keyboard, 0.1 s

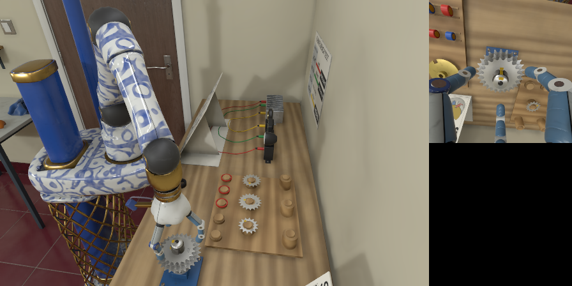R -117 579 455, 0 100 -1, 54 0 84, 96, tips 0 -56 146, 48 28 147, -49 28 147. Base. Camera 1553, -2 55 84, 100 3 0

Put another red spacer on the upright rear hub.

-
